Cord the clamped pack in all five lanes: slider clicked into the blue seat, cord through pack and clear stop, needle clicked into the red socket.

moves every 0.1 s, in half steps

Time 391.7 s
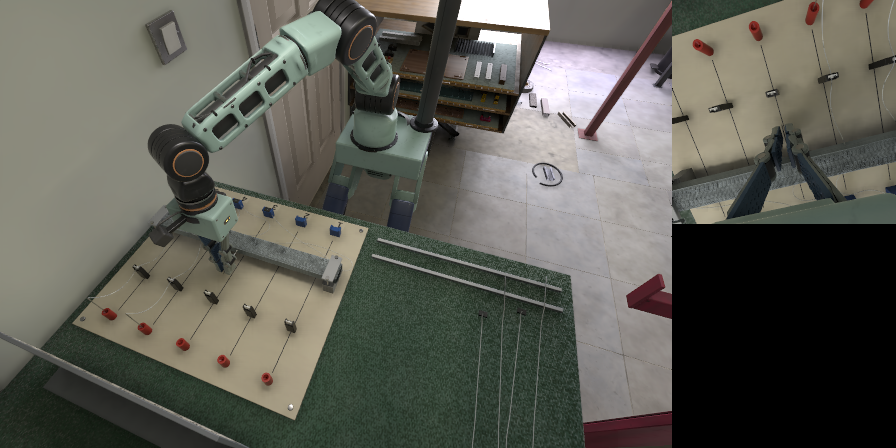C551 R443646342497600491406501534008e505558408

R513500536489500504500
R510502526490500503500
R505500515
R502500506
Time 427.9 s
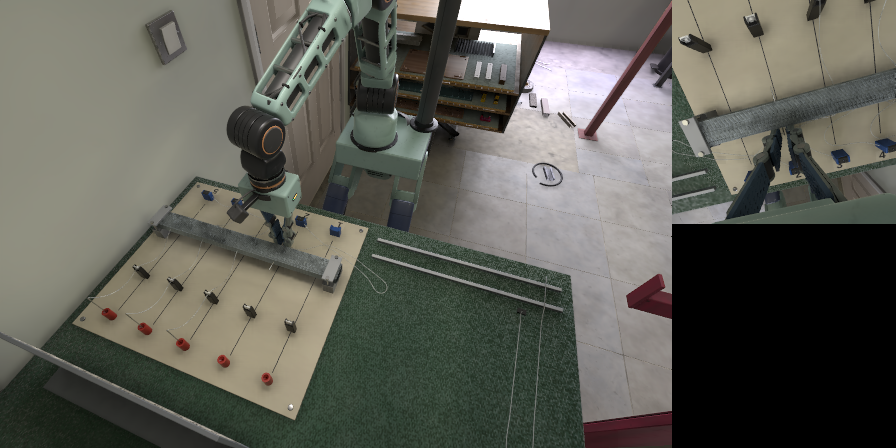C551 R473646356501600500406501533011e517544424

R500498500
R501484502
R501470504
R498462492
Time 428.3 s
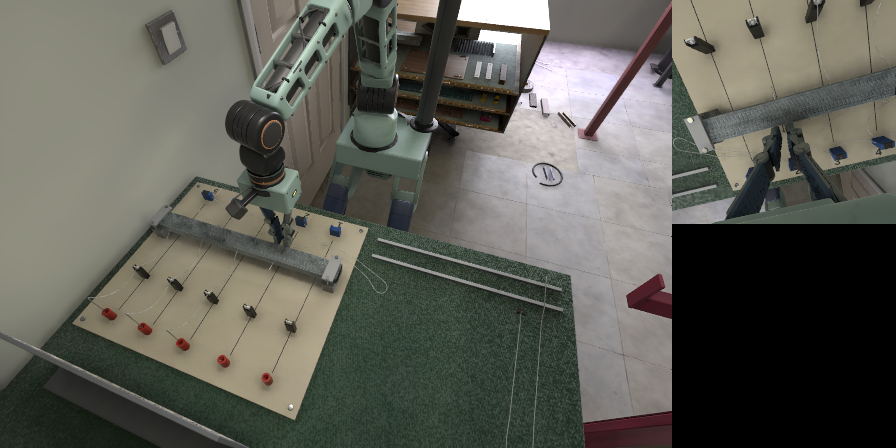C551 R473642357501600499406501533011e517543426

R493464477498500501500
R482478449496500501500
R475494428494500502500
R476512430494500502500
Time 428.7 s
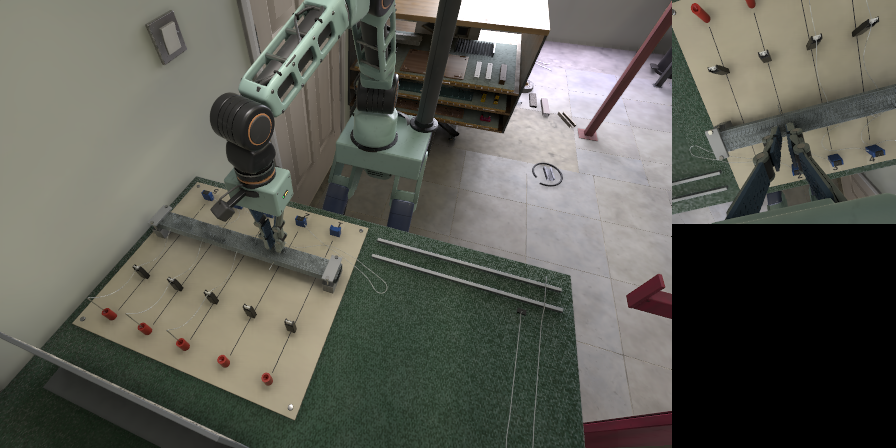C551 R469637347500600497406501533011e515546420

R482520449
R492532475496500501500
R498540494
R502532506
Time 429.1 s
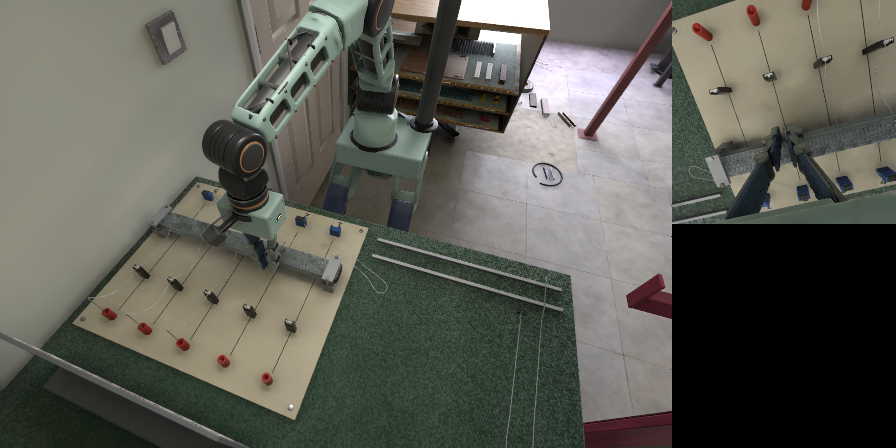C551 R467644340499600495406501533011e513551414

R501518504
hold
hold
R500500500500500500489
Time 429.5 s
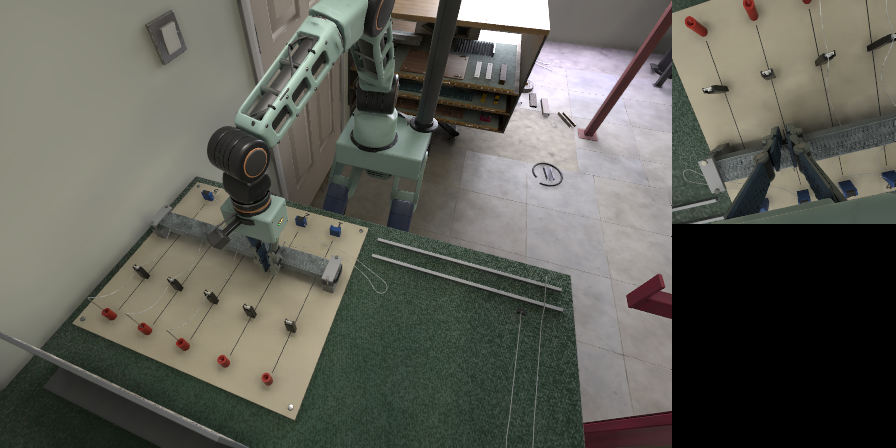C551 R467646340499600495406501533011e513551414

hold
hold
hold
hold
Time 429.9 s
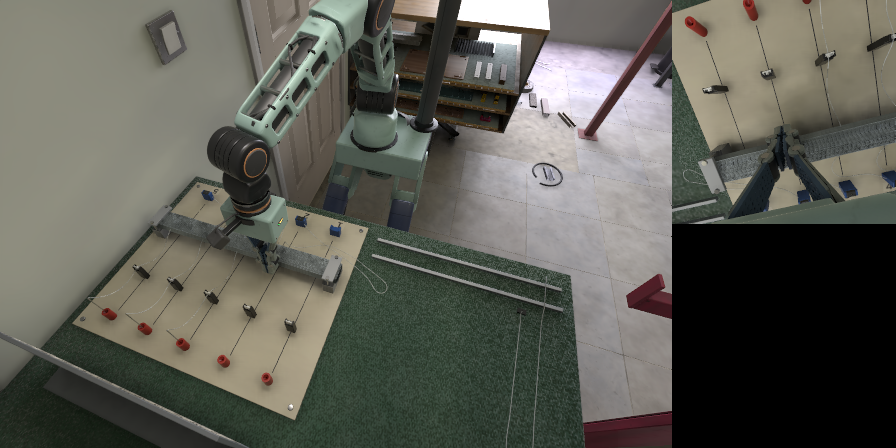C551 R467646340499600495406501533000e513551414

hold
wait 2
R497500490
R494500481
R491500471
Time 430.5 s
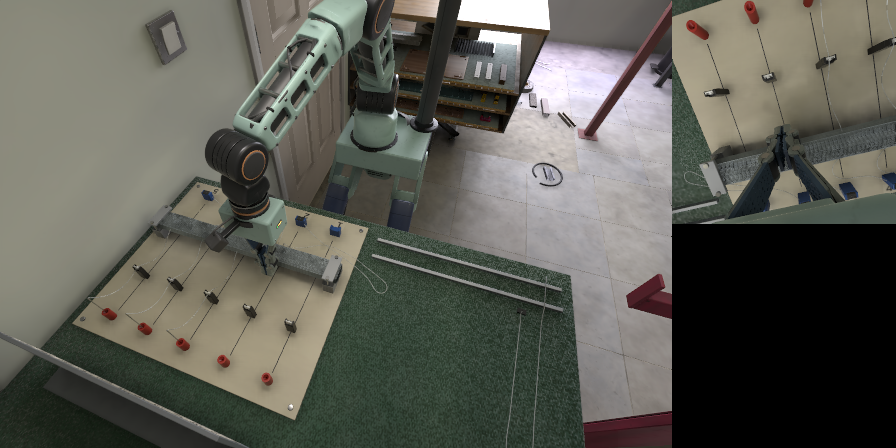C551 R467646338499600495406501533000e513552412

R487500466
R488500470
R493500477
hold
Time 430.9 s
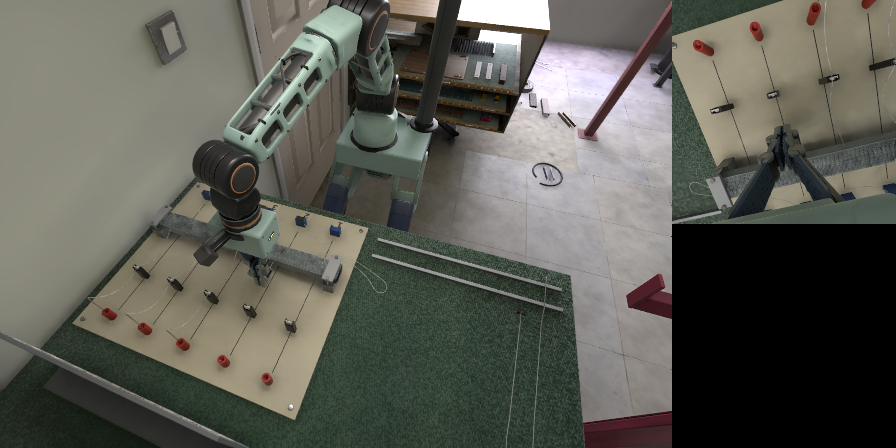C551 R464646332499600495406501533000e511556408

R499500496500500500510
R500500500500500500503
R501500502498500501500
R504500513494500502500
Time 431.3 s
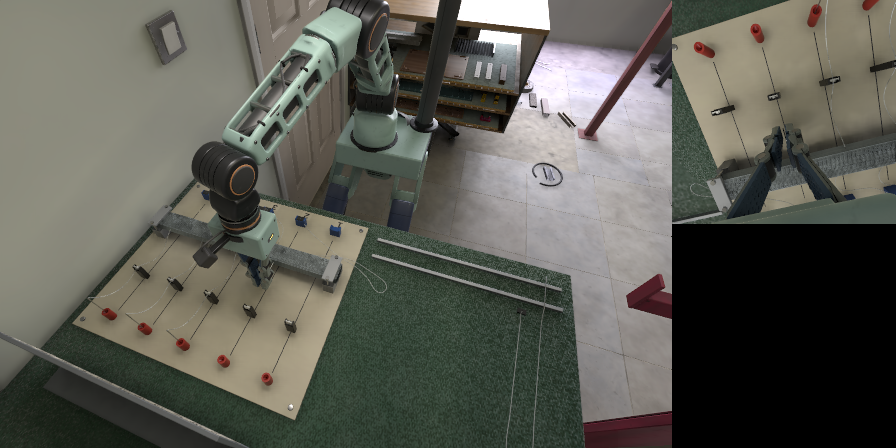C551 R464646332499600495406501533008e511556408

R508500525492500502500
R511502534489500504500
R511502536489500504500
R509500529490500503500
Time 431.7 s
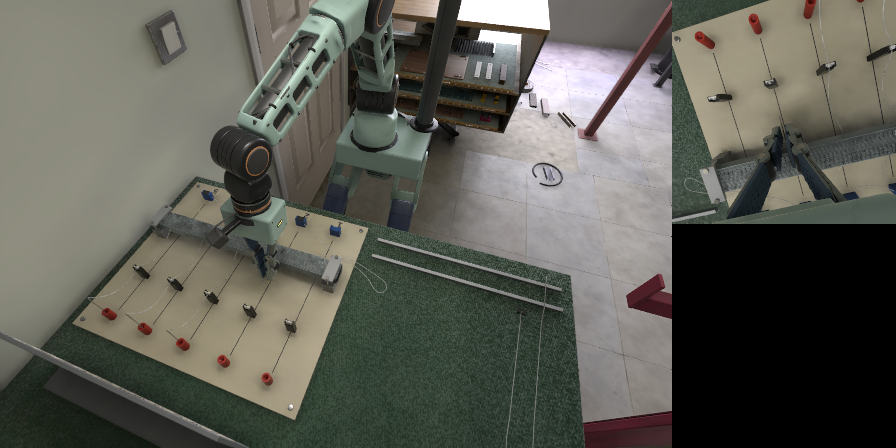C551 R466646338497599487406501533008e514549416

R507500515
hold
hold
R498502501500500500492
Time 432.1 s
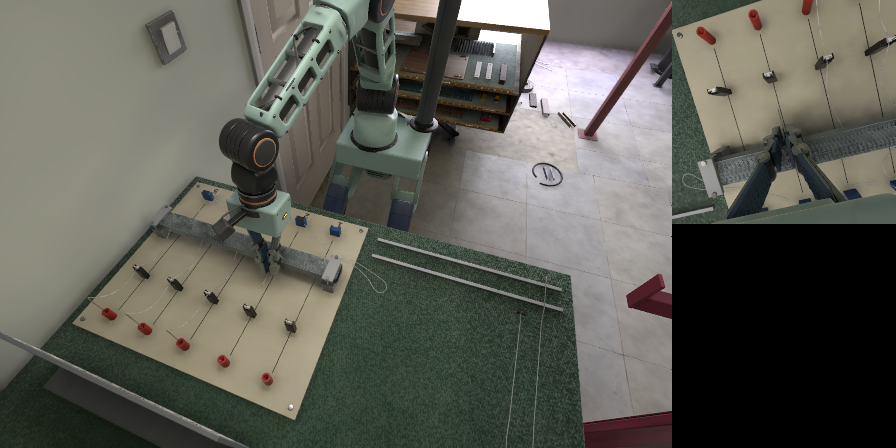C551 R467646340496599485406501533008e515547419

hold
R500500500
hold
hold
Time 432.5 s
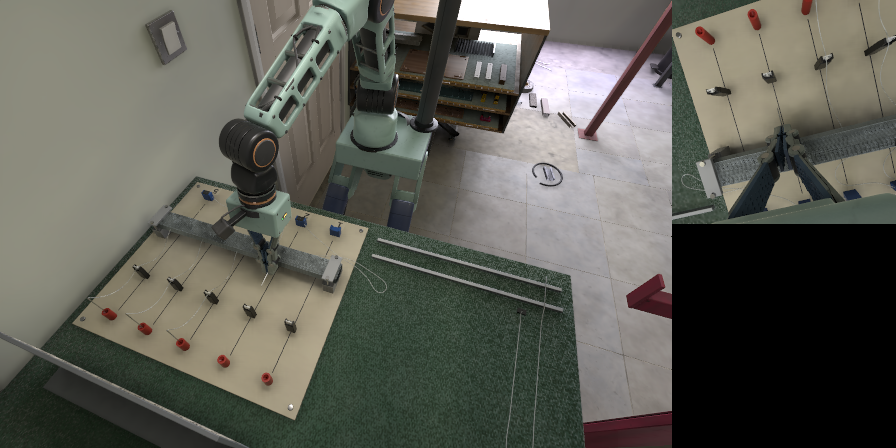C551 R467647340496599485406501533000e515547419

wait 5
R502498499
hold
hold
hold
R500496494492500502500
R496494487487502506500
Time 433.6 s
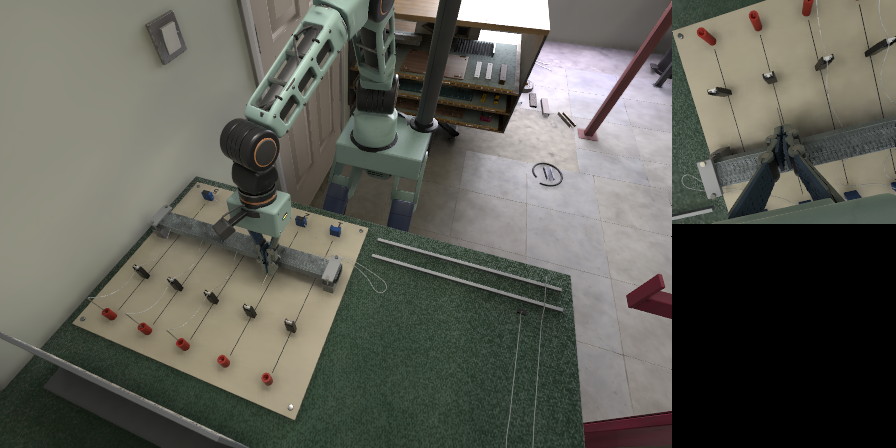C551 R467646340495598483406501533000e515546420

R492494475487502506500
R488496462489502504500
R487498458
R489500466498500501500
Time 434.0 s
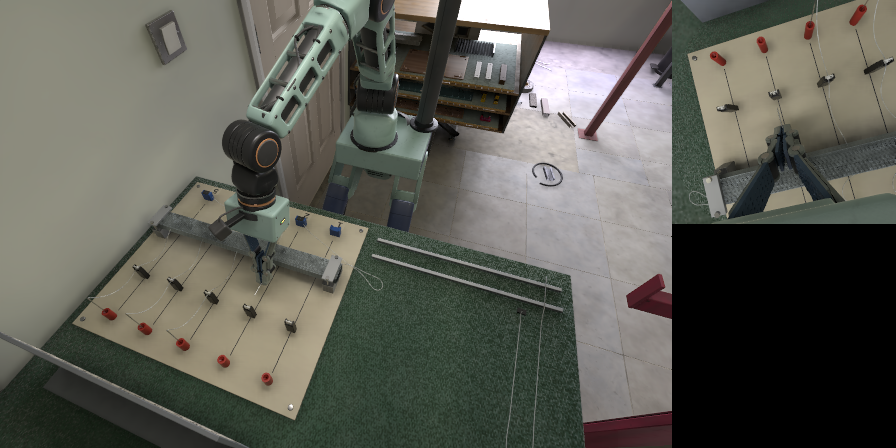C551 R465645333492597475406501534000e515547419

R491502478
R494500489
hold
hold
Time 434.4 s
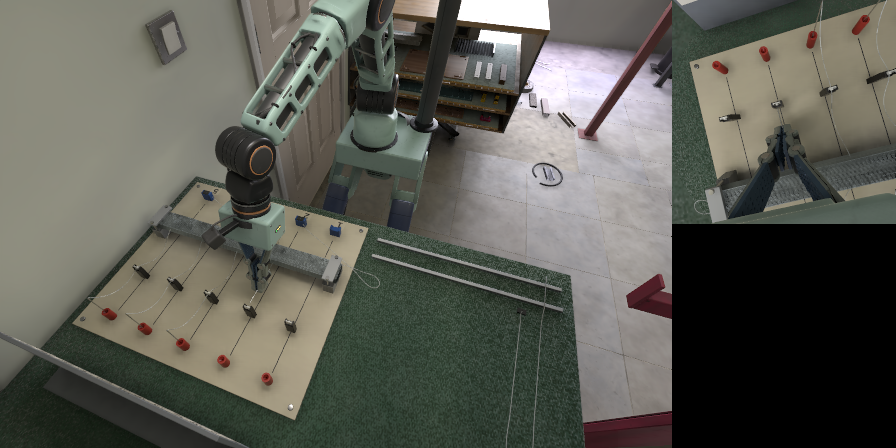C551 R464645330492597475406501534000e514549416

R500500500
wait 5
R500502500
hold
hold
hold
R497500499
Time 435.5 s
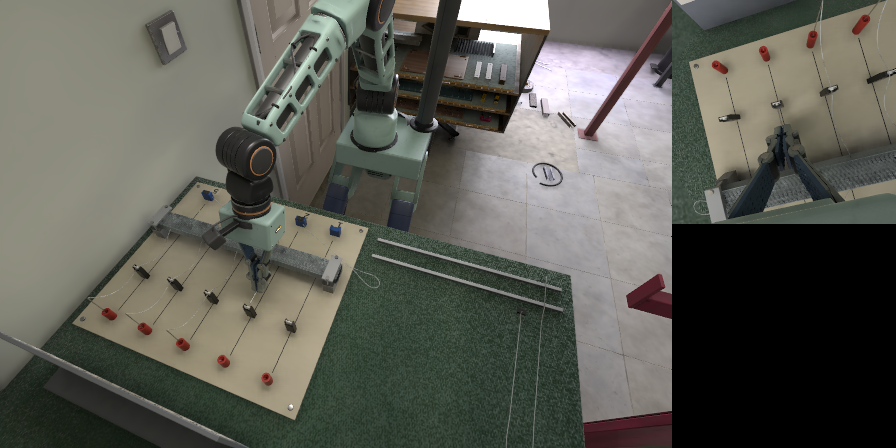C551 R464646330492597475406501534000e514549416

R496502495
R498502492
R497502490
hold
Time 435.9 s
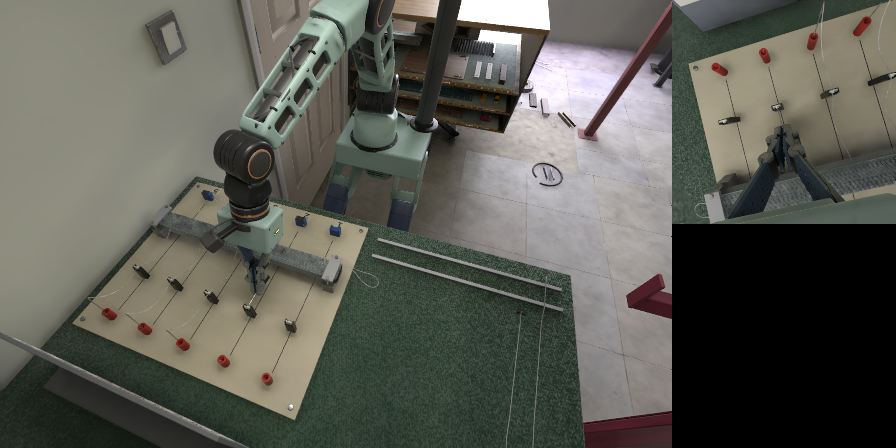C551 R463646329492597475406501534000e514550415

hold
hold
R498500492
R495500483
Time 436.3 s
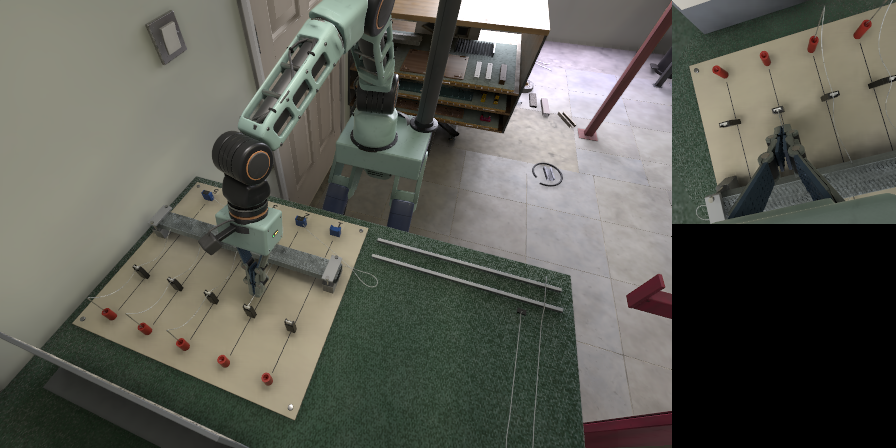C551 R462646327492597475406501534000e513550414

R493500479
R493500479
R495500485
R497500490
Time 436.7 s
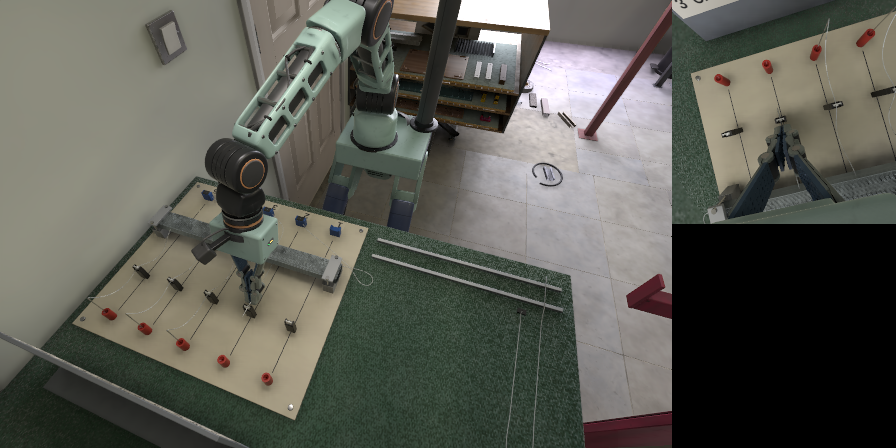C551 R461646323492597475406501534000e512553411

hold
hold
hold
hold
R500500500500500500510
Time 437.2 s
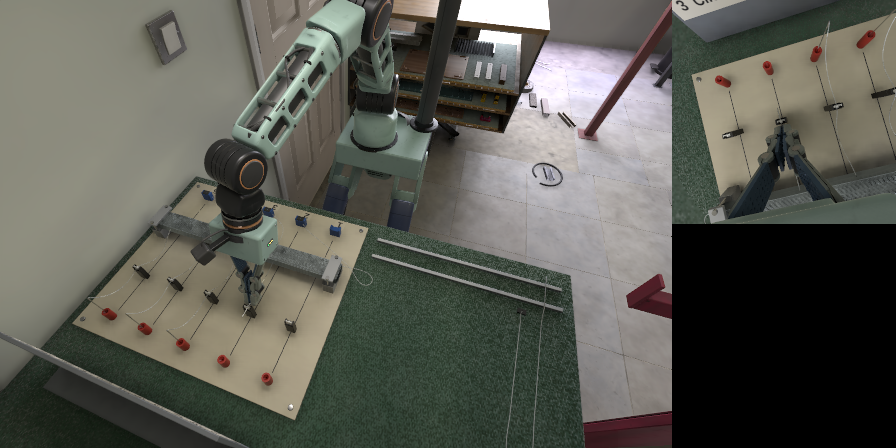C551 R461646323492597475406501534000e512553411

R500500500500500500507
hold
hold
R501502504496500501500
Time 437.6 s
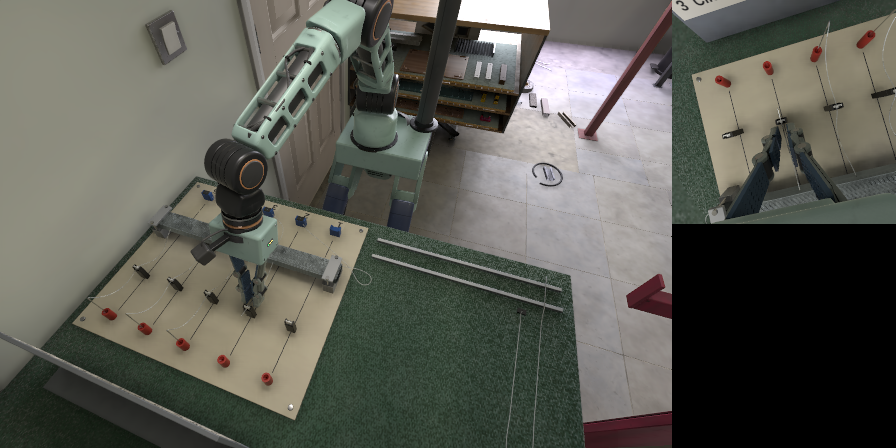C551 R461646323492596475406501534013e512553411

R503504510490500503500
R506508519483500505500
R510512530477498507500
R513512534475498508500
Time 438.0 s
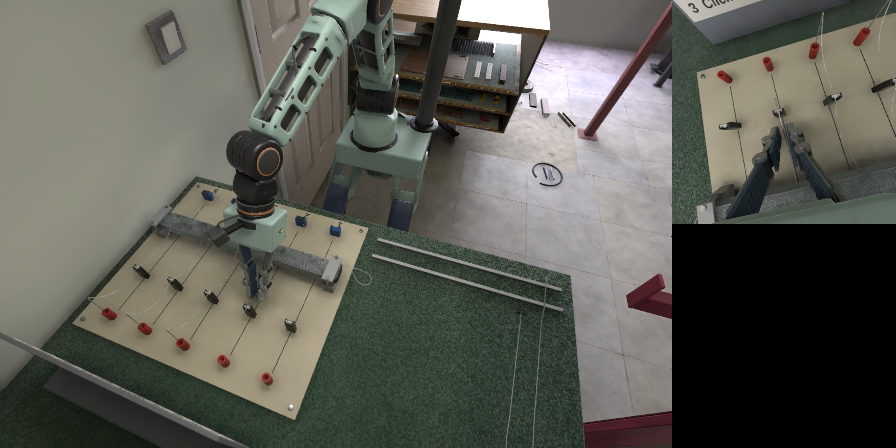C551 R463648328488592462406501533013e514547419

R509510529477500507500
R506508519485500505500
R502504512492500502500
R502502506496500501500
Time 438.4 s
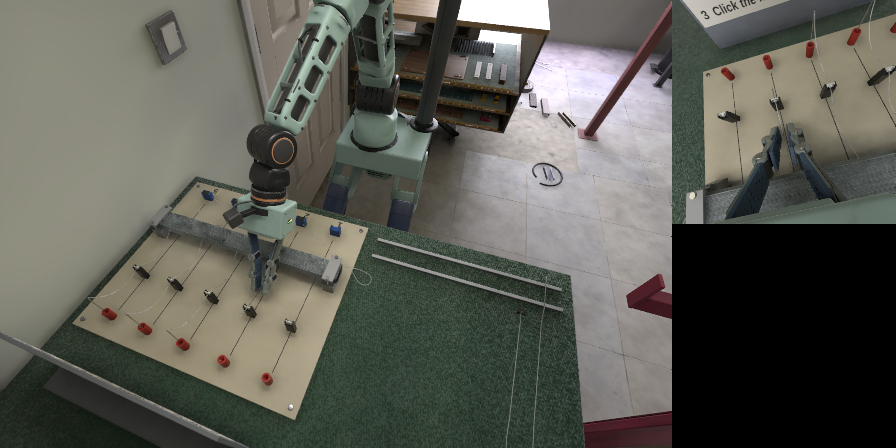C551 R464649332484587453406501533013e515543427

hold
hold
hold
R500500500500500500487
hold
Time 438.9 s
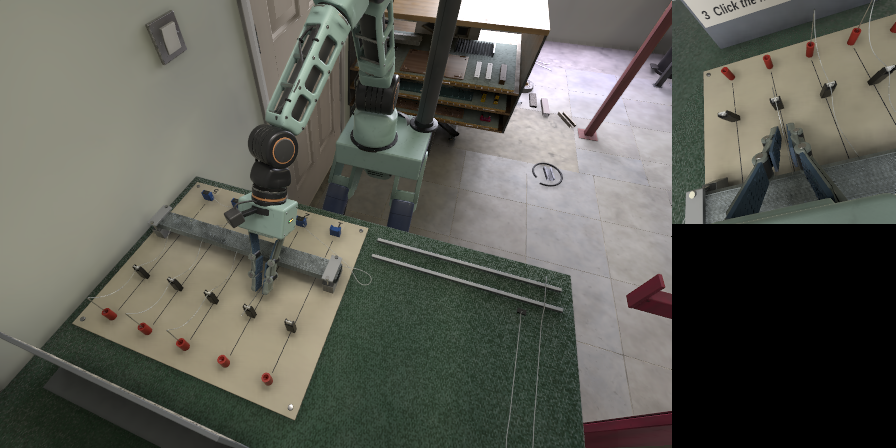C551 R464650332484586452406501533013e515542428

hold
hold
hold
hold
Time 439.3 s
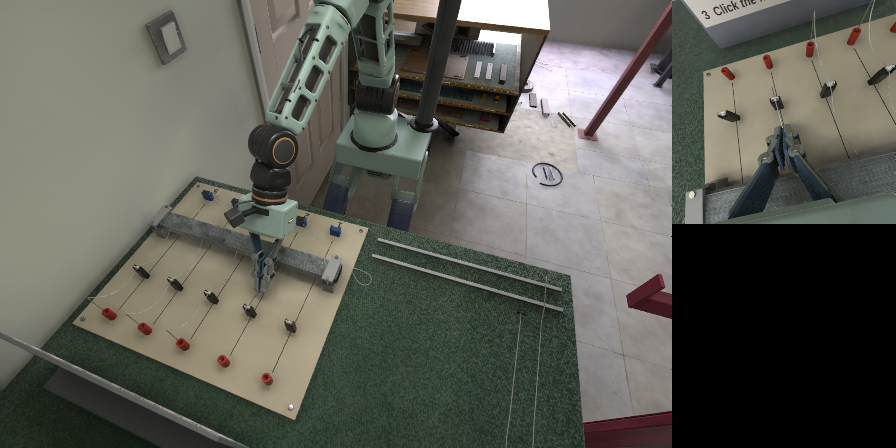C551 R464650332484586452406501533000e515542428

R499496496506500498500
R496492489511500496500
R494490481519500494500
R493488477523500493500
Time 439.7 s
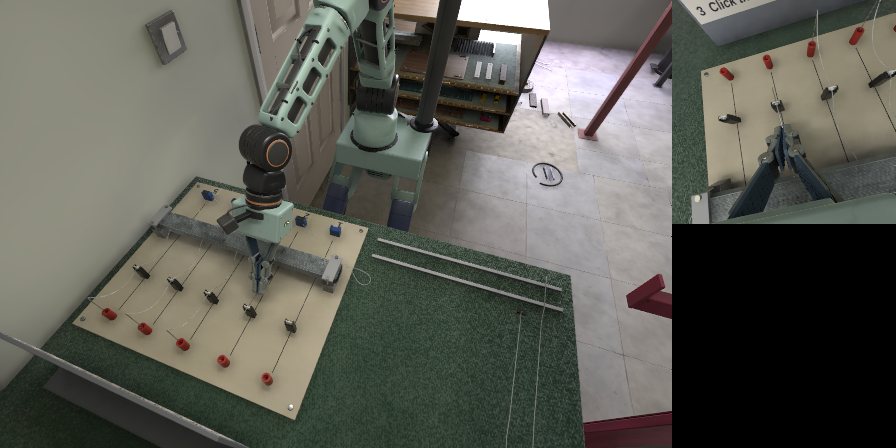C551 R463648330487590460406501533000e515545423

R492490475521500493500
R490492474517500495500
R493496477511500496500
R495498483
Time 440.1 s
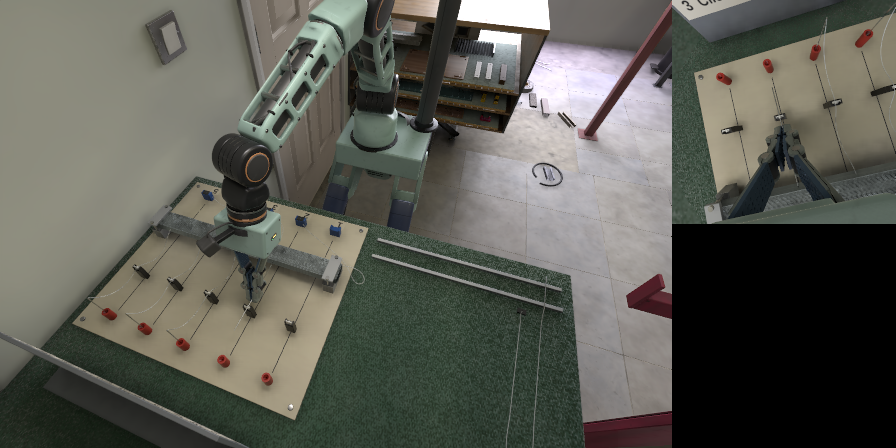C551 R462646325491595471406501533000e513551413

R497500490
R499500496500500500500
hold
hold
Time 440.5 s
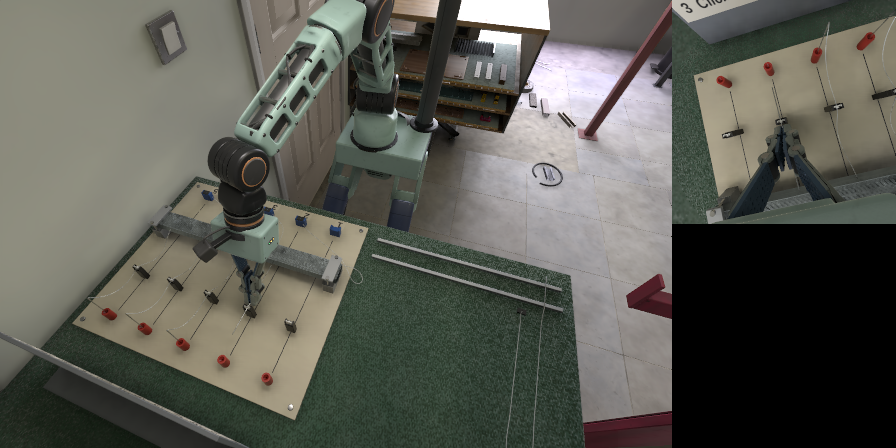C551 R461646323491596473406501533000e513552412

hold
R500500500500500500510
R500500500500500500507
hold
hold
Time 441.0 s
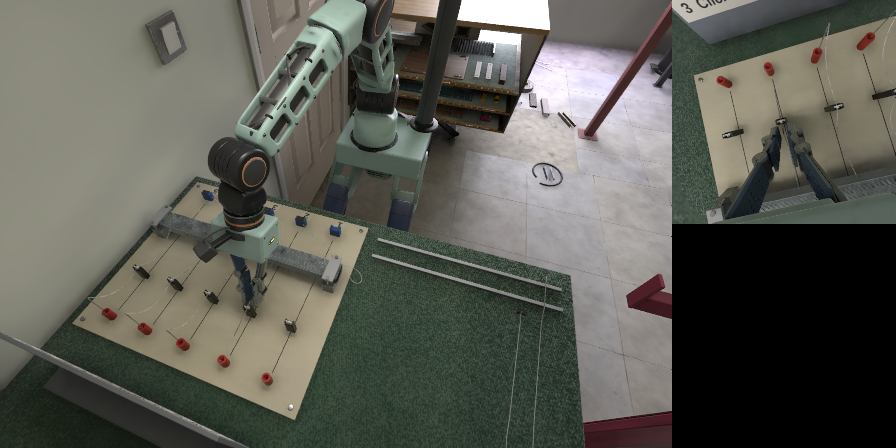C551 R461646323491596473406501533013e513552412

R501494504
R503482510
R504468511496500501500e500482525
R503460510492500502500
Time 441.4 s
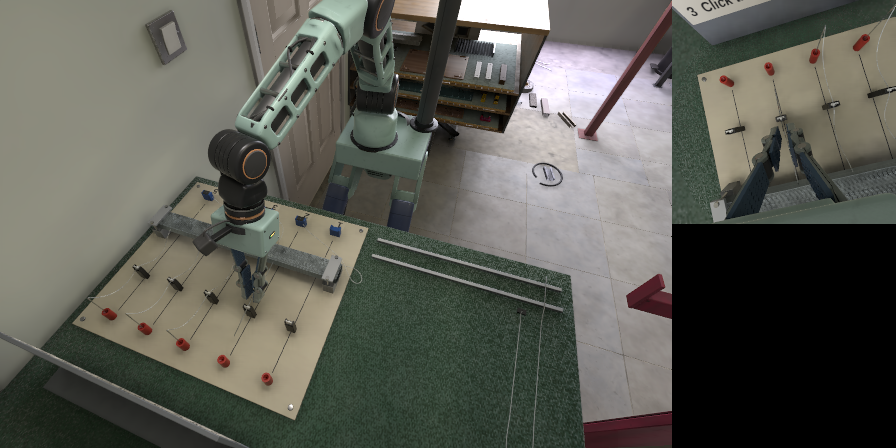C551 R462643325491595472406501533013e513550415

R497466497481500506500
R492484473466500511500
R487502460462500512500
R487516458468500512500
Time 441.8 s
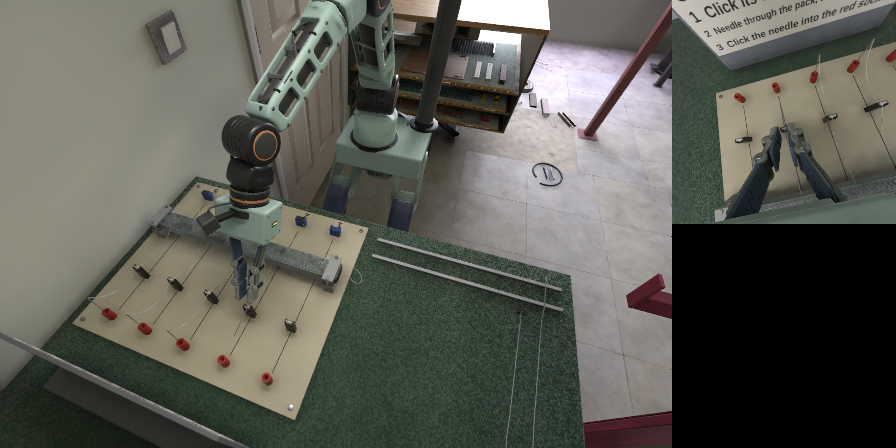C551 R460638320485587453406501533013e514545422

R487528464478500509500
R490536476489500504500
R493532485
R499520490
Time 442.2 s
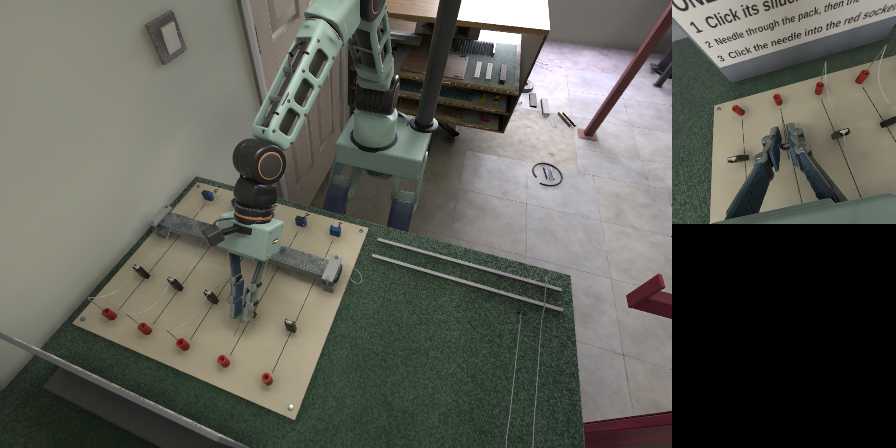C551 R458645315481581444406501533013e511547420

R498508494
hold
R500500500500500500487
hold
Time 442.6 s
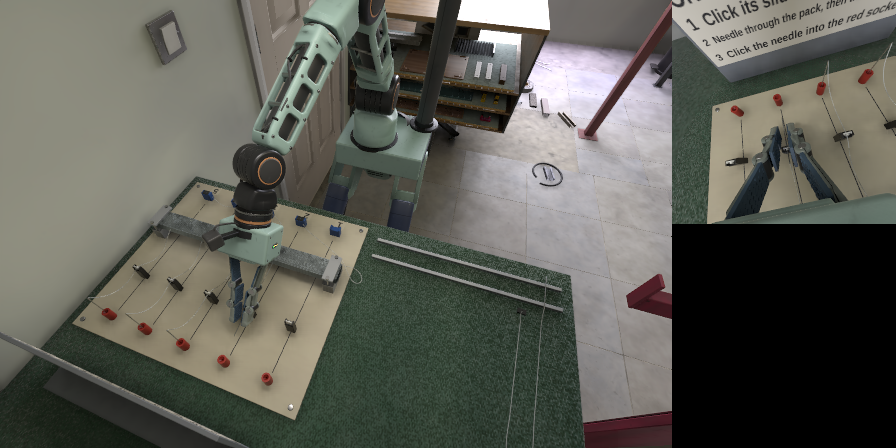C551 R458646314481581444406501533013e510548419

hold
hold
hold
hold
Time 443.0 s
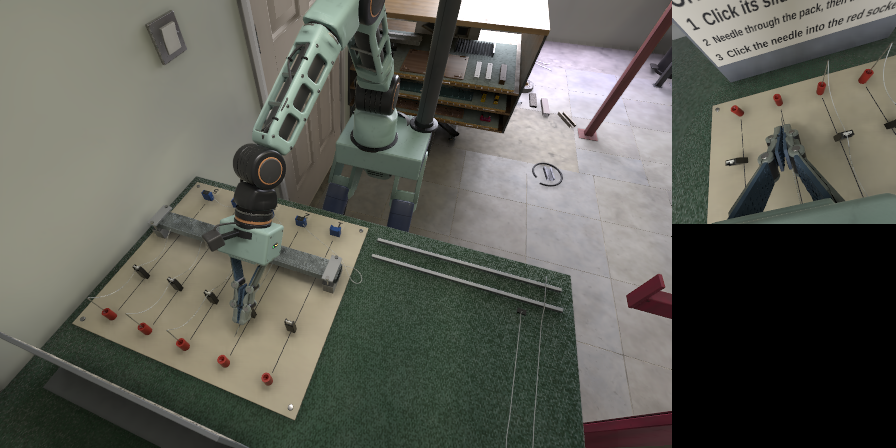C551 R458646314481581444406501533000e510548419

hold
hold
R498500494492500502500
R494500487487500504500
R490502476490500503500
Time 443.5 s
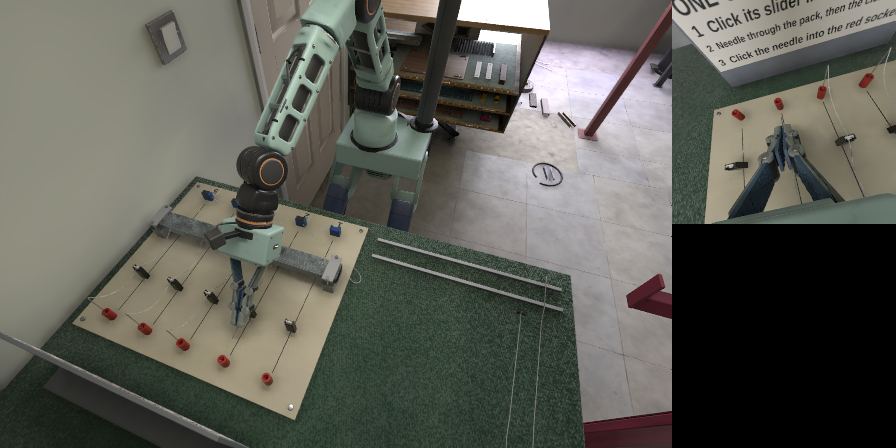C551 R457646312479577440406501533000e509548420

R490506468497498503500
R490502470502486512500
R494496481505472523500
R494488487511456536500
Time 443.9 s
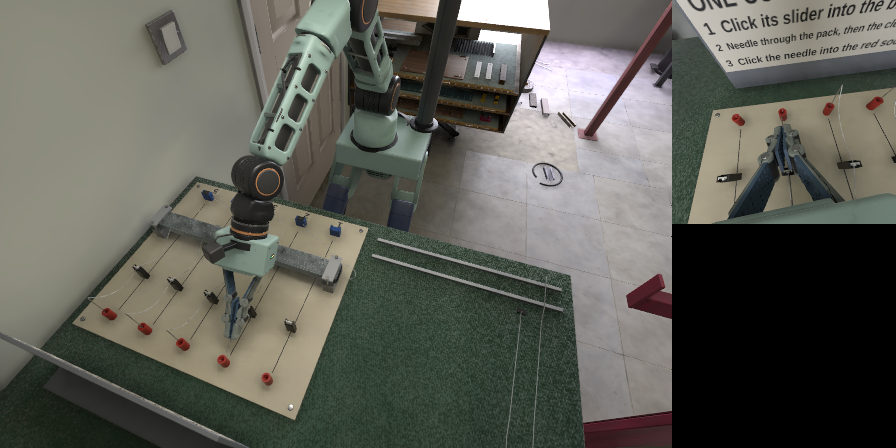C551 R455646307479576439403488519000e507550417

R494486487517440547500
R496486487519430555500
R496486487521428558500
R498484486518428557500
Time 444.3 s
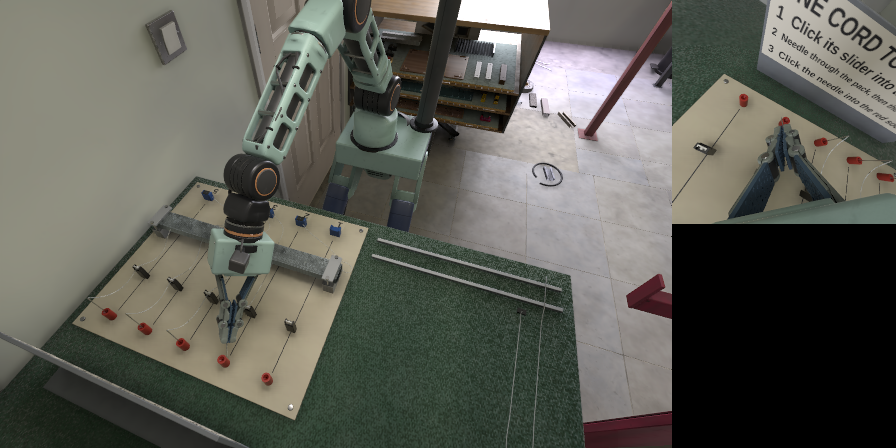C551 R454643304479576439420451466000e504551417

R496486487518428557500
R494488489518428557500
R496490489521426558500
R496492489521426558500e471506507
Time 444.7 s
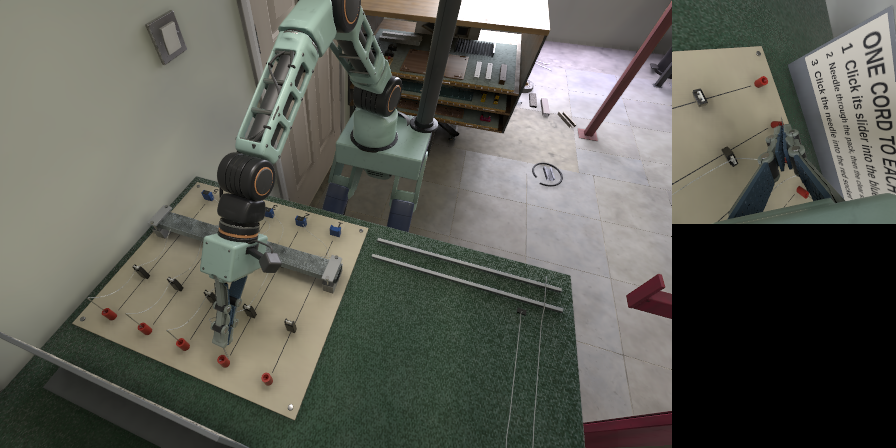C551 R454640301479576438476435428000e499552418

R497492490520428557500e471508507
R497494490518428557500e475508506
R497494490519426559500e475508506
R498496492519428559500e475508506
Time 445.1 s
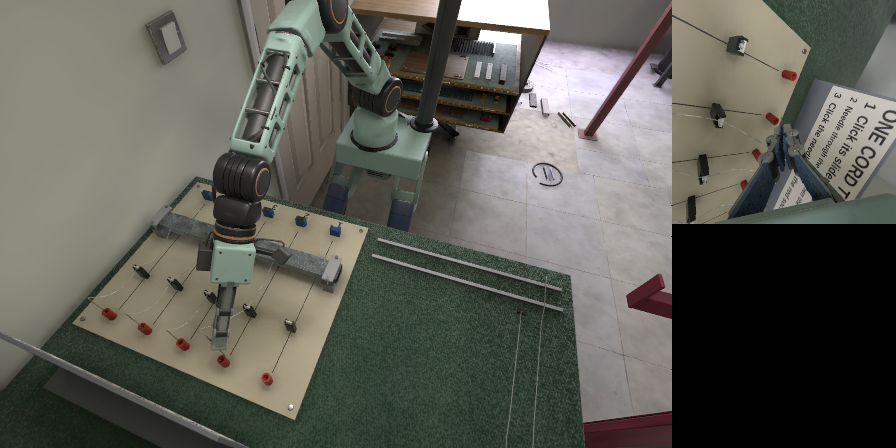C551 R453639299479576438536447423000e493554420

R498498492521428558500
R498498494520430557500
R498498494518436551500
R499498496513448542500
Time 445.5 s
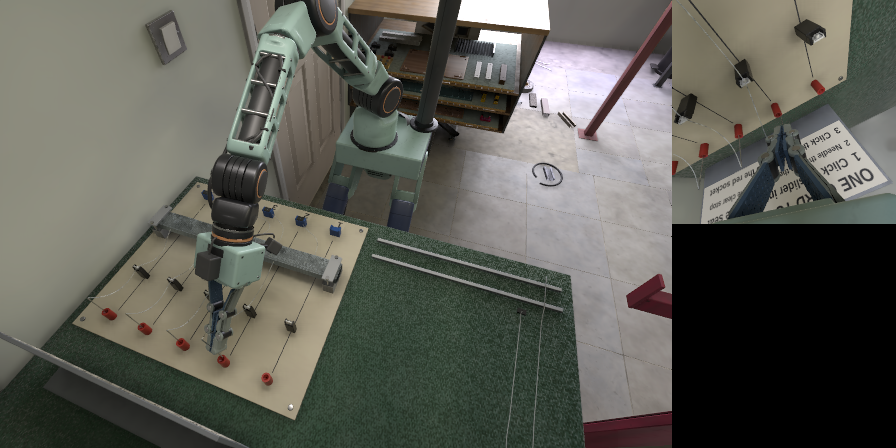C551 R453638298479576439588487455000e488556421

R499500496510462530500
R499504498505478517500
R500508500
R502506499501498502500
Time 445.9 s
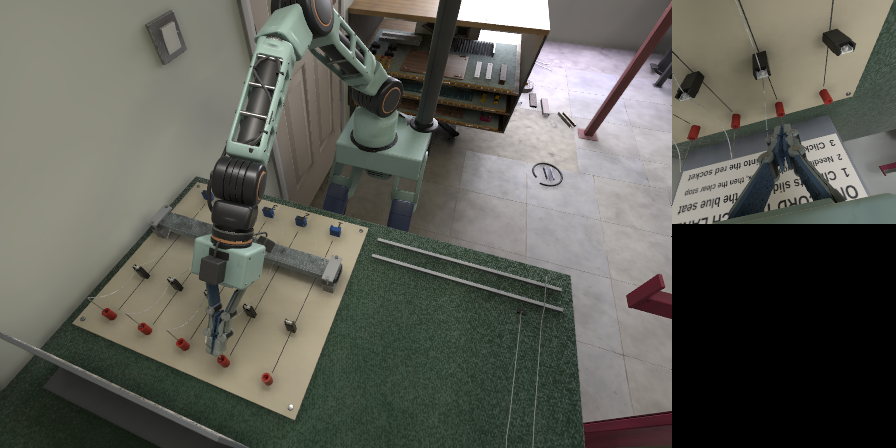C551 R452639298479576438594499467000e486557421

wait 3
R500500500
hold
hold
R500508500
R500516500
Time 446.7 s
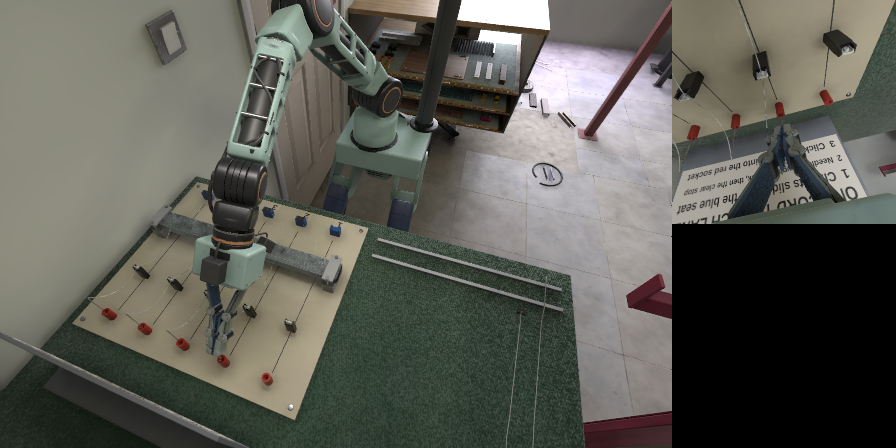C551 R453640298479576438594499467000e486557421

R500524500
R500526500
R500522500
R500514500
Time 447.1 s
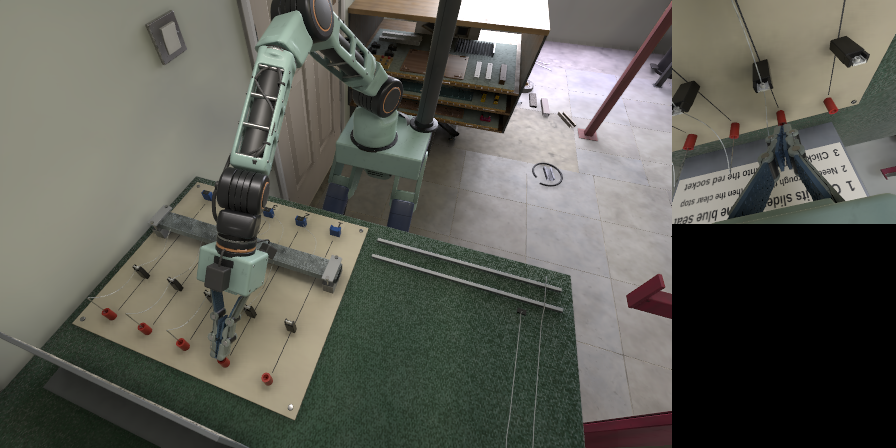C551 R452645297479576438594499467000e486558419

R500506500
hold
hold
R500508500
R500512500
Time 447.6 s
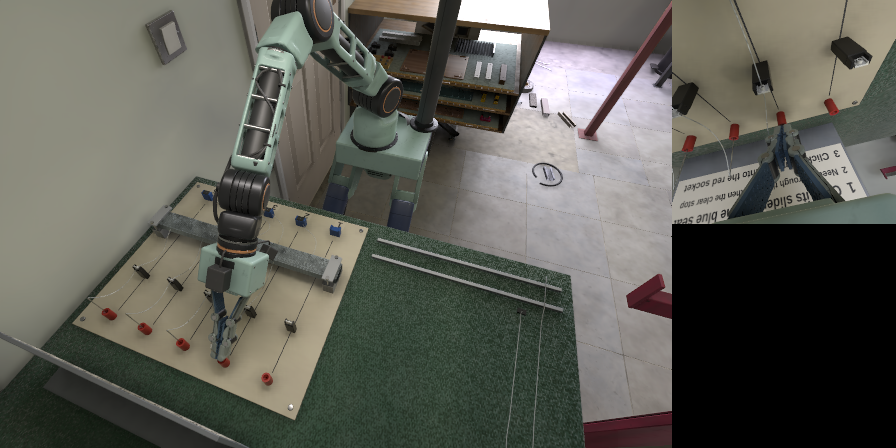C551 R453645297479576438594499467000e486558419

R500516500
R500518500
hold
hold
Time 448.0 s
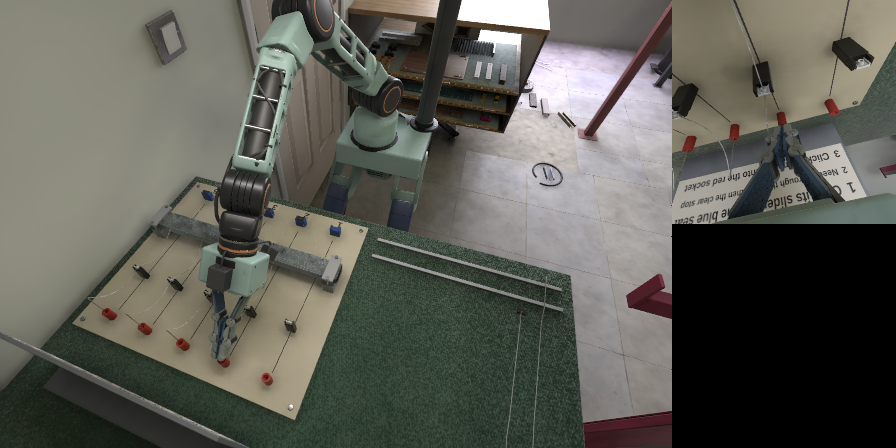C551 R452646298479575437594499467000e486558419

hold
R500512500
R500506500504500499510
R500504500
hold
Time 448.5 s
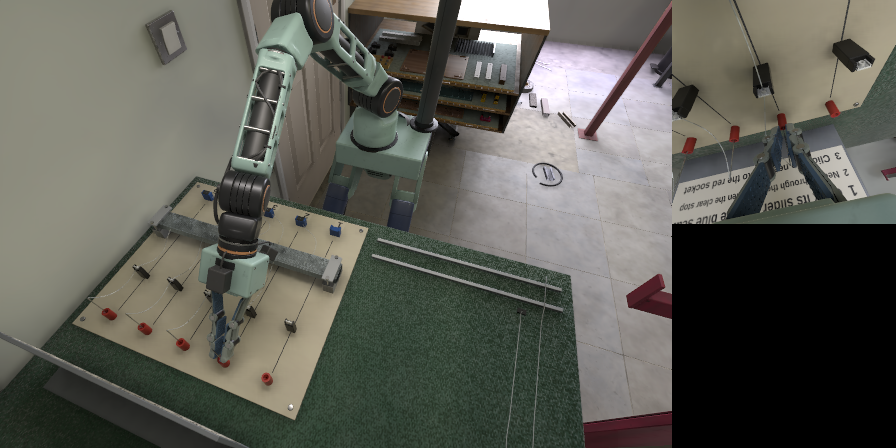C551 R452646298479576439594499467015e486559419

hold
R501496502
R503488510
R509476520
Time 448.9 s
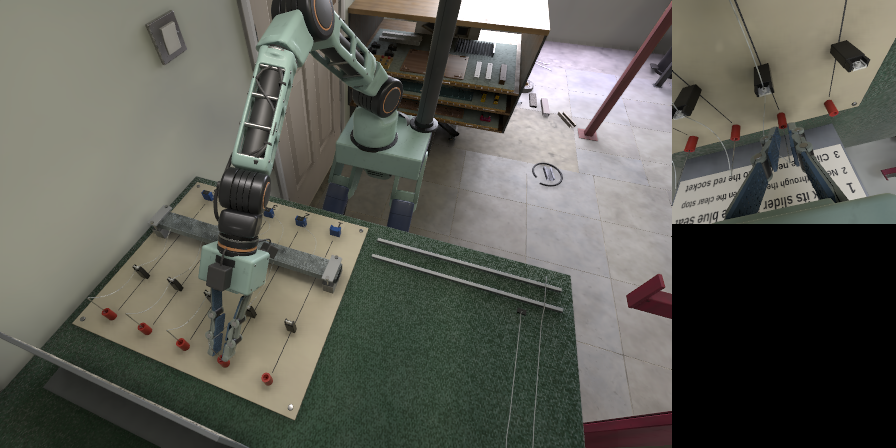C551 R453644299479576439594499467016e487558420

R523464533501504497500
R542462539502510493503
R570472530507518487503
R590490520511526482500e556474497
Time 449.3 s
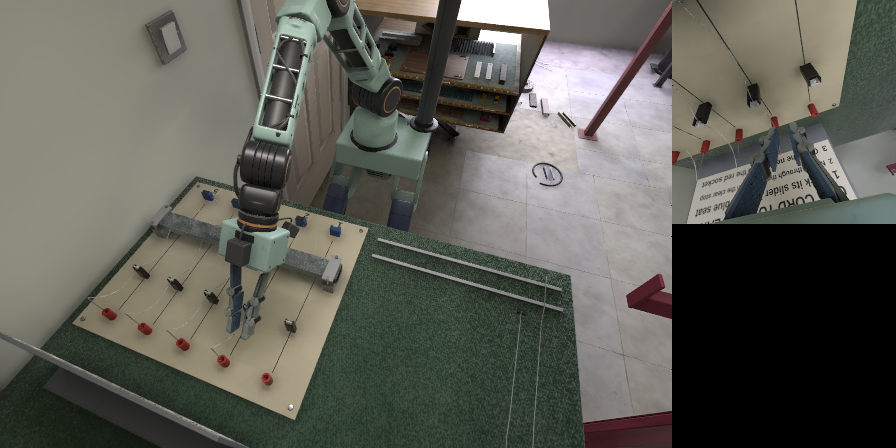C551 R464638306479579443591494458019e494550425

R602500512512532477500e557484488
R602500512512534477500e555488487
R607498512512534477500e550492484
R609498512512534477500e543496484
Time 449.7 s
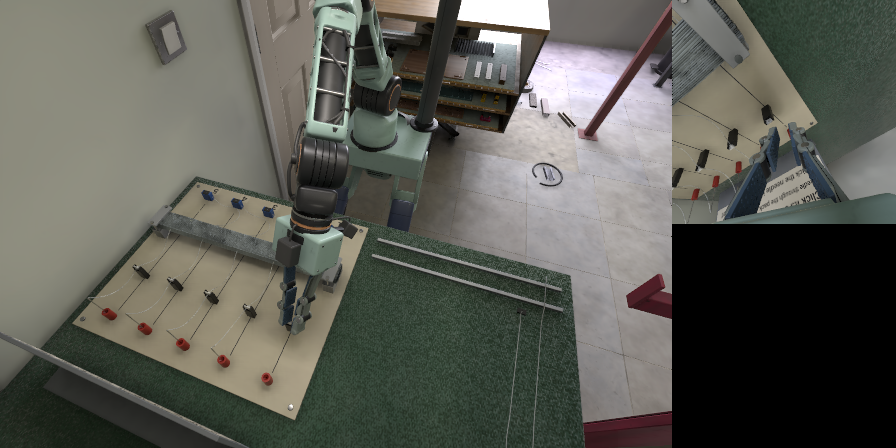C551 R487638309480587455575484436019e506547422

R607500512512534477500
R605500513512534477500
R605500513512532477500
R605502513512532477500
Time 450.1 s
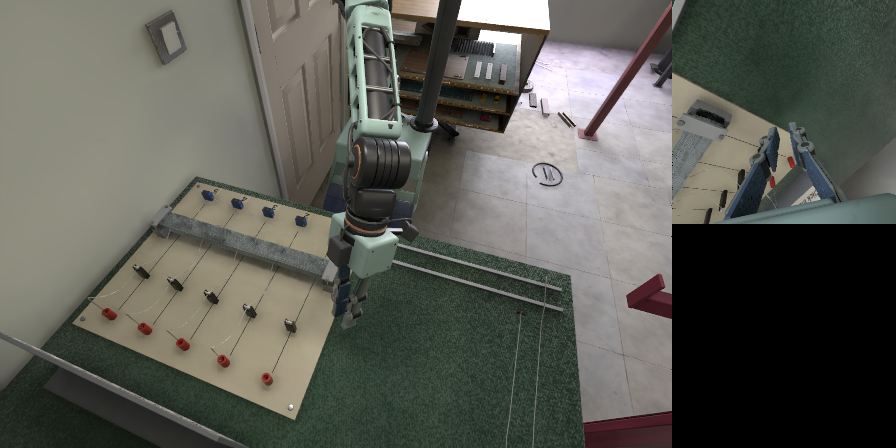C551 R510638312485593467554480418019e514547419

R606500510510534478500
R606498510510534478500
R605498513512532477500
R605500513511532475500
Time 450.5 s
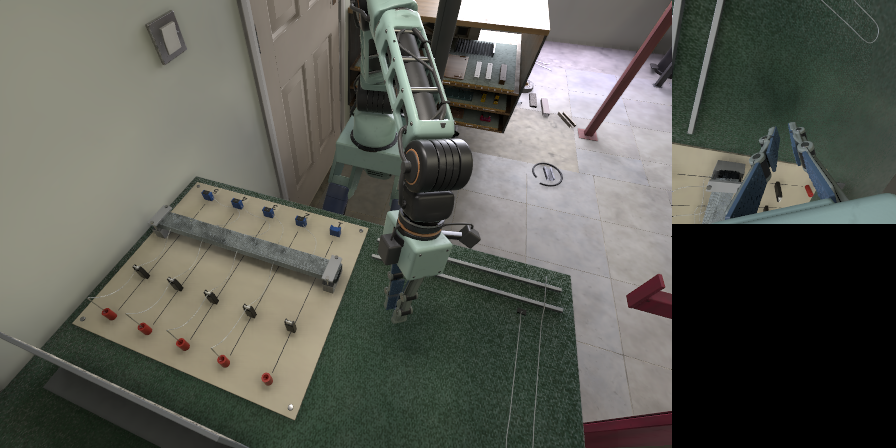C551 R533637314494597478528480406019e521549414

R607500512509532476500
R606500510510532478500e521514479
R604500511512534477500e518516477
R604500511512534477500
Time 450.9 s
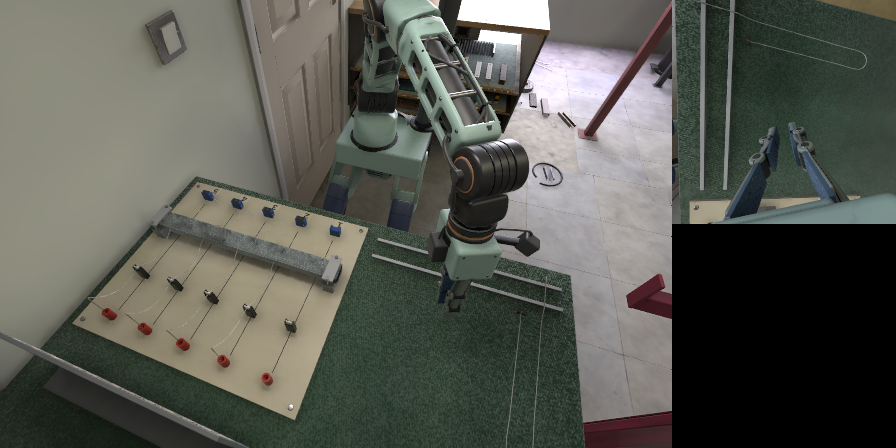C551 R555637317506599486501486401019e526552410

R607498512510532478500
R607500512510532478500
R605504513510532478500
R602514512510528478500
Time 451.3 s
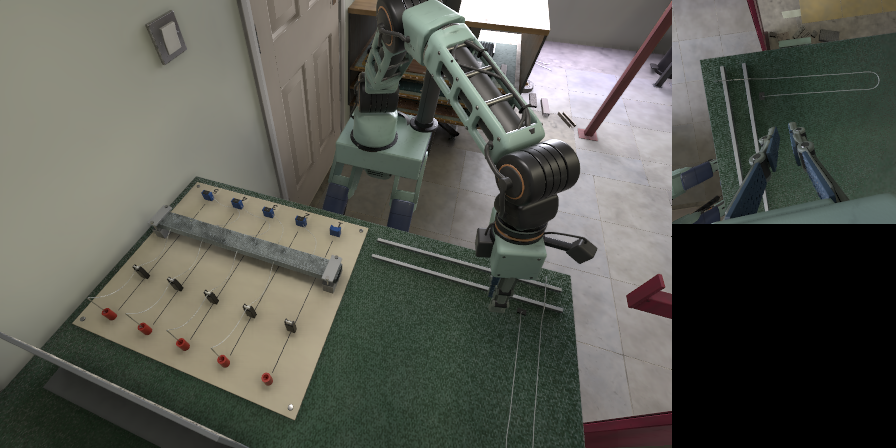C551 R578638320518598490476495403019e533555407

R595530510507522483500
R583544509505516488500
R564548509502508493500
R544540505
